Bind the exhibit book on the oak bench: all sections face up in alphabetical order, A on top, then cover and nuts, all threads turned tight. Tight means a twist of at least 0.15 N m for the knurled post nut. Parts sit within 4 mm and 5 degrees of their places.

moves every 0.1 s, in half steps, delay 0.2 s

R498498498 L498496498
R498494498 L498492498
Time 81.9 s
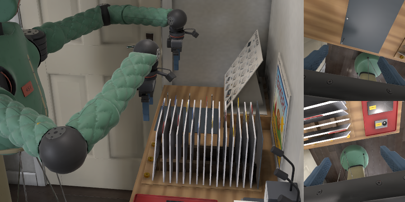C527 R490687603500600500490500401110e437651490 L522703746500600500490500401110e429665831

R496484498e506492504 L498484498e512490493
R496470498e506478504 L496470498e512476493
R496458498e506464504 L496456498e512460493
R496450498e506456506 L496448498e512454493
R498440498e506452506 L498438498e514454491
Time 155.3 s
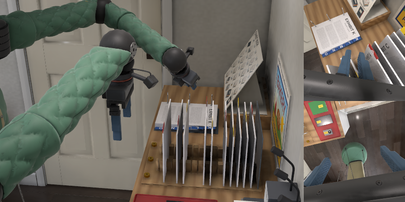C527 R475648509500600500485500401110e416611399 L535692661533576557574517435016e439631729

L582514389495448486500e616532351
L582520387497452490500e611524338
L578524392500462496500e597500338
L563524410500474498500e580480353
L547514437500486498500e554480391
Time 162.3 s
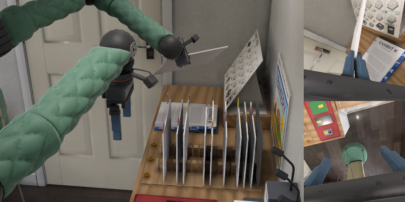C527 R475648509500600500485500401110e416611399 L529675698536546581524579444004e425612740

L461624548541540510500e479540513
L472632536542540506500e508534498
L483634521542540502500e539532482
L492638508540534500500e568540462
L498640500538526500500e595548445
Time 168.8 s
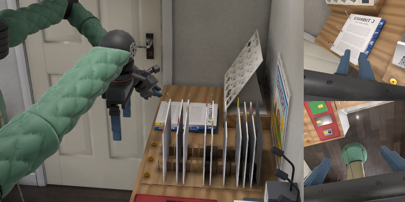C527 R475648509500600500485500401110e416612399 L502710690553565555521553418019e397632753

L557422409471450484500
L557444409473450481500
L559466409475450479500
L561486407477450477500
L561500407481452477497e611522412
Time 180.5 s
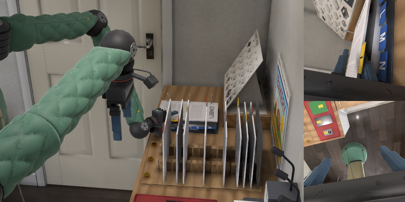C527 R475648509500600500485500401110e416611399 L520752712575509565498599489027e428647736

Le502514496
L496498496
L487496491496500500500e492514502
L477492481490500503500e479512511
L460494470484500503500e475512513
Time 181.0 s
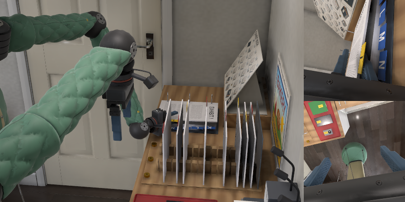C527 R475648509500600500485500401110e416611399 L520752711575508565499599489026e426649737

L450494461480500501500
L441496453478502503500
L443492453476502503500
L446486457474500503500
L452472465470500504500
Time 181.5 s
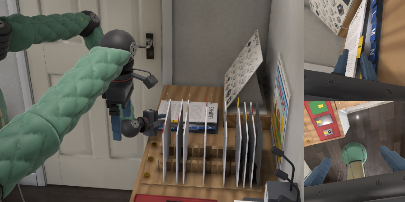C527 R475648509500600500485500401110e416611399 L509752703575521562496596473026e419649741

L465446476466498506500
L475418485460496506500
L485392491456490504500
L488376495452482503497
L492374496454472501500
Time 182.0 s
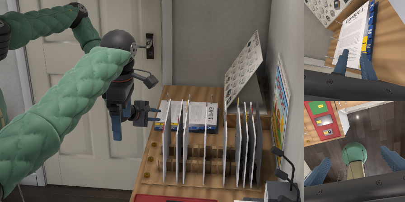C527 R475648509500600500485500401110e416611399 L499740696573542555493584446026e406642749

L494382498456462500500
L496388498460454498495
L500394496462452494494
L509398485463450490500e524482497
L526406469463450488500e557484483
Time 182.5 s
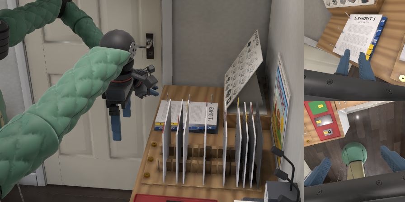C527 R475648509500600500485500401110e416612399 L498710696556563553514556418017e389631756

L555418443465450484500
L578436422467450482496
L599454402471452480500
L608470394473452477500e660500421
L610486394479454479500
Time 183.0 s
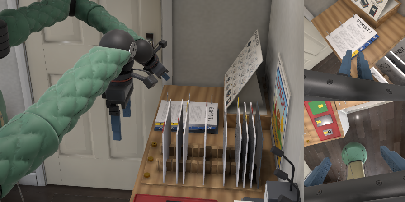C527 R475648509500600500485500401110e416611399 L510690683542574553556525421013e403628751

L610490392483456481500
L610494392489456485500
L606500396493456488500e645518370
L608508394498456492500e642522352
L606516394500458494500e630526343
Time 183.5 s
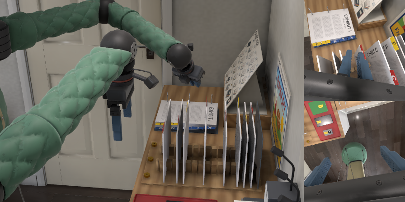C527 R475648509500600500485500401110e416612399 L539688656532577556585503448013e440630729

L606528392500460498500e621534329
L604536396500466498500e607534326
L601536402500474498500
L587534415500482498500
L565524438500490498500
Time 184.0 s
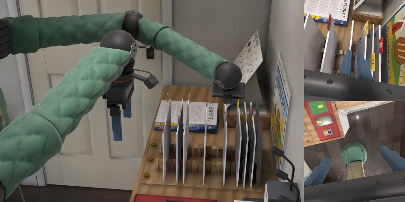C527 R475648509500600500485500401110e416611399 L567695629512577563598500480013e471635691

L540514464
L517506487
hold
hold
hold
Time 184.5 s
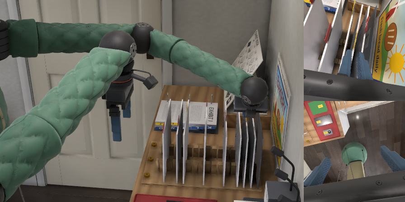C527 R475648508500600500485500401110e416611399 L580700617508576564599500487013e480640667

L498498502500500500500
L498498500
L498506500
L498516502e507508474
L498534504
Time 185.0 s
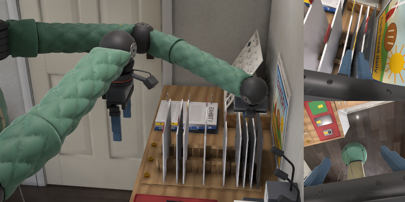C527 R475648509500600500485500401110e416611399 L580700617509576564599500487013e480640667

L498548504
L496558502
L498552502
L498538502
L498520502
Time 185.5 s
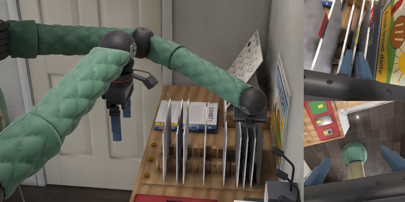C527 R475648509500600500485500401110e416611399 L580712617508576564599500487013e480644665

L498506500
L496500500
hold
L498496500500500500487
L498498500
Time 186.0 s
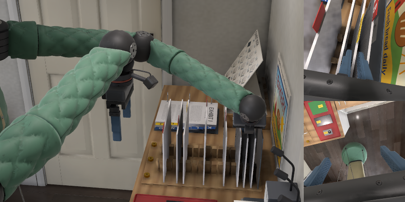C527 R475648509500600500485500401110e416611399 L580716617509576564599500487013e480648664

hold
hold
hold
hold
hold
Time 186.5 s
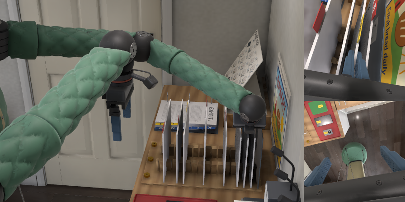C527 R475648509500600500485500401110e416611399 L580716617508576564599500487004e480648664

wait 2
L498480502
L498456502e507484484
L498418504e509462489
L496390506
L499372520
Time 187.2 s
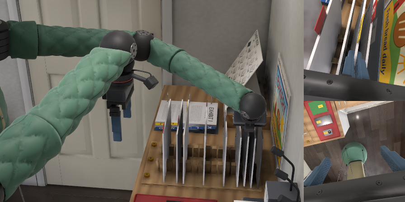C527 R475648509500600500485500401110e416611399 L580713617508577564599500487004e480646665

L502366536e502448508
L505366556e497442516
L506362572e495436522
L506368578e493430520
L501370582502502502500e489420523
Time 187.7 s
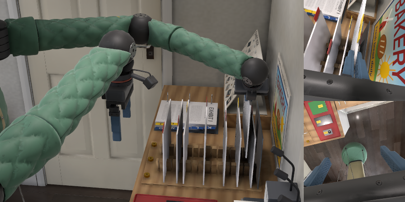C527 R475648509500600500485500401110e416611399 L581683624509577564599500487004e479631673

L484390581502512506500e476428541
L465422586503522512500e465468562
L441456587507532520500
L425484588510540528500
L417502587514544535500
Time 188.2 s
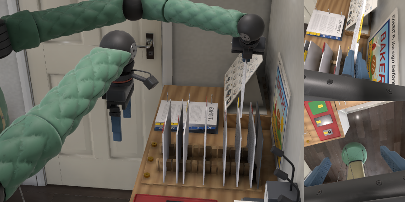C527 R475648509500600500485500401110e416611399 L579655645511577564598504479004e471613689

L418512583518544537500
L420518579522544537500e451498563
L420522579526542535500e447494561
L418526581530542534500
L420532577530542532500
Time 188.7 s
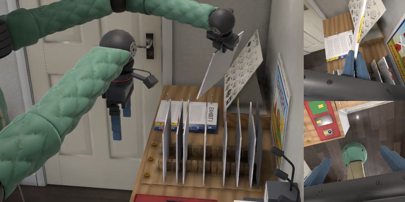C527 R475648509500600500485500401110e416611399 L560655667515572568578534447004e455612713

L422538580532542530500
L422548580533542526500e429514562
L424562580535542522500e433518554
L424574576537540522500
L430590572537538518500
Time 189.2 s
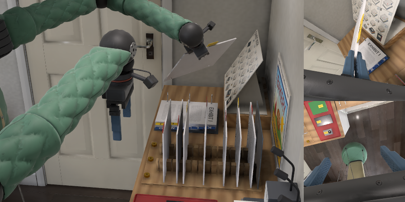C527 R475648509500600500485500401110e416611399 L541665688526557578542567438004e435614732

L434602566537538516500
L443612557539538512500e448538531
L453620549538538508500e469534518
L468628534540538506500e496534502
L479632521540538504500e525534487
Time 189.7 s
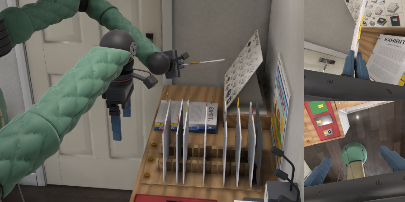C527 R475648509500600500485500401110e416611399 L524690706548535580510589455004e415622746

L490636507540534500500e558540469
L498636500538528498500e585544451
L500624496534516498500e599552438
L502600496524508497500e585556441
L498564496514502497500e554548459
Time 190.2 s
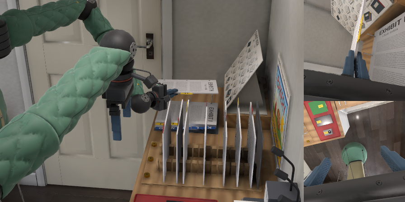C527 R475648509500600500485500401110e416612399 L519725712572509569499599488004e420632743

L496534498e531536474
L496510498e515518487
hold
hold
L498494498504500498500
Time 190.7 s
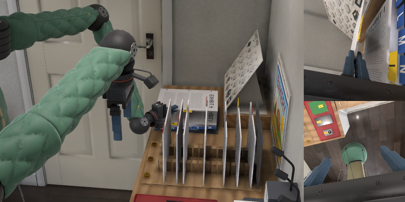C527 R475648509500600500485500401110e416611399 L520741712574501567499600499004e429641736

hold
hold
hold
L498494500502502498500e496516500
Le492518502
